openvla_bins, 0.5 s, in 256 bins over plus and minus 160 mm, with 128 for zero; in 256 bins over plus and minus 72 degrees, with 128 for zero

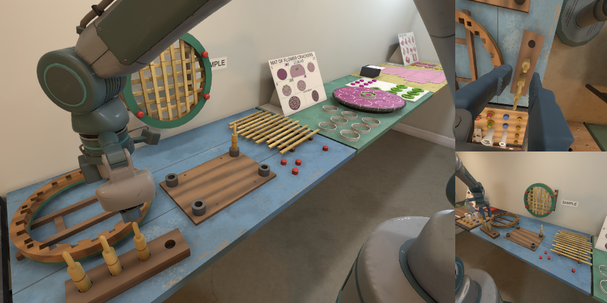R -179 113 432, 1 84 54, 55 45 -71, 35. Base. Camera 516, 0 -84 -54

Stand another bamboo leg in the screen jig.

128 175 158 128 128 128 100 128 128 128
